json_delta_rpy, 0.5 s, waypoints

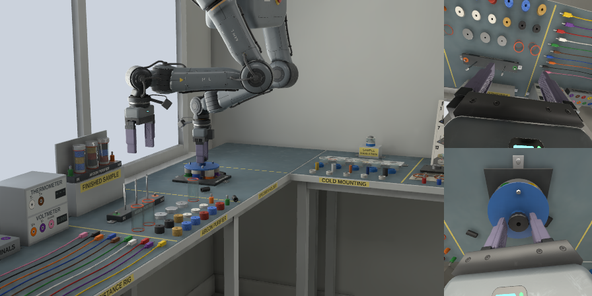R 285 -240 86, 0 0 -100, 18 -98 0, 49. L 200 350 247, 0 0 -100, 0 100 0, 94. Base. Camera -930 2206 662, 41 -89 -19, -91 -42 -1

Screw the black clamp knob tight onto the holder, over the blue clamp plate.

{"right": {"position": {"x": 0.9, "y": 0.3, "z": 0.2}, "rotation": {"roll": 0.4, "pitch": 0.0, "yaw": 53.8}}, "left": {"position": {"x": 0.1, "y": 0.0, "z": -0.1}}, "base": {"forward": -0.1, "left": -0.1, "turn_left": 0.0}}
